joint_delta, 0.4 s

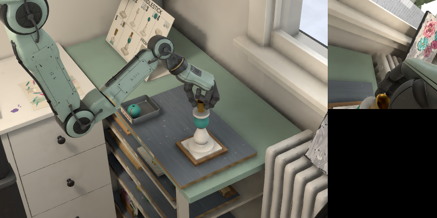R joints -4 7 111 -22 -88 34, 596 -22 232, 1 1 -100, 82 -57 0, 22, tips 20 35 148, 31 76 150, 8 76 150, -13 52 68. Torso joints 839. Camera -182 -1265 1356, 36 70 -62, 87 -49 -5

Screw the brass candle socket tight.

R436587383341320845485t502515496i499493498m500493497r500500500
